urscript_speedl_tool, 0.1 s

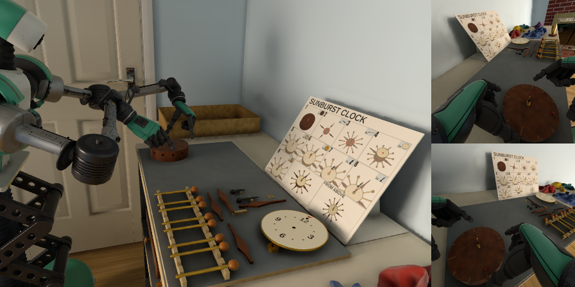R -193 382 1021, 23 87 43, 89 0 -46, 72, tips 15 -12 123, 15 105 124, 6 44 74, -10 40 67, -21 39 60. L -131 378 1136, -23 87 -43, -89 -1 46, 72, tips 15 12 123, 16 -105 124, 6 -44 74, -10 -40 67, -21 -39 60. Base. Camera 457, 1 34 94, 100 -3 0

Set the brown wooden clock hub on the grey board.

speedl(in_tool([-0.025, 0.002, 0.049, 0.00, 0.00, 0.00]), a=5) # right
rq_move(64) # right
set_thumb([0.000, 0.000, 0.000]) # right
set_index([0.000, 0.000, 0.000]) # right
set_middle([0.000, 0.000, 0.000]) # right
set_ring([0.000, 0.000, 0.000]) # right
set_little([0.000, 0.000, 0.000]) # right
speedl(in_tool([-0.019, 0.002, 0.054, 0.00, 0.00, 0.00]), a=5) # left
rq_move(65) # left
set_thumb([0.000, 0.000, 0.000]) # left
set_index([0.000, 0.000, 0.000]) # left
set_middle([0.000, 0.000, 0.000]) # left
set_ring([0.000, 0.000, 0.000]) # left
set_little([0.000, 0.000, 0.000]) # left
set_base([0.000, 0.000, 0.00])
